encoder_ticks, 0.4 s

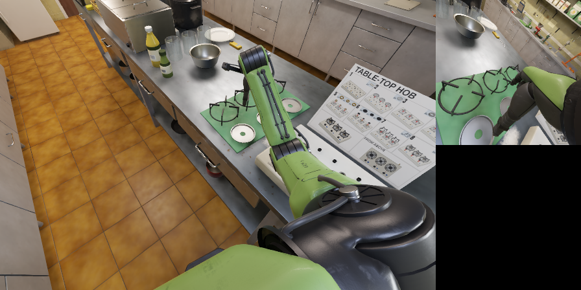R joints 36 27 90 -98 38, 597 -403 196, 0 0 -100, 67 -74 0, 72, tips 15 -12 123, 15 105 124, 6 44 74, -10 40 66. Torso joints 812. Base. Head -26 54. Camera 116 -32 677, 52 -25 -81, -44 -90 0
2453,2353,3077,930,2476,72,15,-12,123,15,105,124,6,44,74,-10,40,66,812,0,0,2048,1754,2668

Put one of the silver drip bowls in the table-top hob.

2436,2357,3077,942,2487,65,15,-7,125,15,94,126,6,43,75,-10,40,66,812,0,0,2048,1755,2668
